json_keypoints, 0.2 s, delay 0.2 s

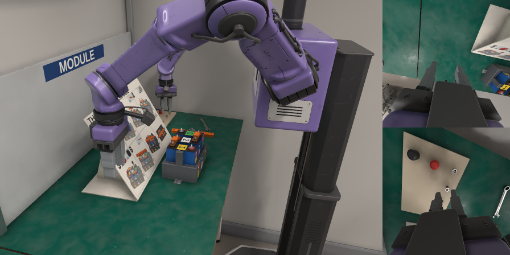R 508 -407 856, 0 0 -100, -91 -42 0, 23. L 466 337 1013, 0 0 -100, -3 -100 0, 46. Base. Camera 195 943 1435, 12 -89 -44, -99 -15 3
{"right": {"points": [508.1, -407.1, 976.2, 527.6, -397.6, 856.2, 488.7, -415.7, 856.1]}, "left": {"points": [466.7, 336.4, 1133.0, 465.6, 303.7, 1012.9, 467.3, 369.5, 1013.0]}, "base": [0.0, 0.0, 0.000]}

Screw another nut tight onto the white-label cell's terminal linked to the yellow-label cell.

{"right": {"points": [502.3, -402.4, 951.5, 521.9, -393.0, 831.5, 482.9, -410.8, 831.4]}, "left": {"points": [467.0, 336.5, 1132.9, 465.9, 303.8, 1012.8, 467.5, 369.6, 1012.9]}, "base": [0.1, 0.0, 0.000]}
